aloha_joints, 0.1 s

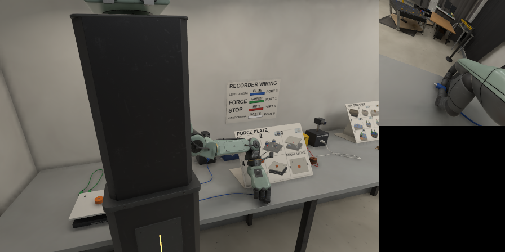R joints 82 23 58 -35 -94 121, 19 -514 816, -3 -9 -100, -94 34 0, 0, tips 22 42 127, 25 69 129, 8 53 76, -13 50 68. Torso joints 783. Base. Camera -604 29 1480, 90 -27 -34, -30 -95 -3
[1.439, 0.395, 1.007, -0.608, -1.640, 2.109, 0.00, 0.022, 0.042, 0.127, 0.025, 0.069, 0.129, 0.008, 0.053, 0.076, -0.013, 0.050, 0.068, 0.783, 0.000, 0.000, 0.000]

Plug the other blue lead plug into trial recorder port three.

[1.438, 0.380, 1.059, -0.610, -1.668, 2.084, 0.00, 0.023, 0.049, 0.124, 0.026, 0.062, 0.126, 0.008, 0.053, 0.076, -0.013, 0.052, 0.068, 0.783, 0.000, 0.000, 0.000]
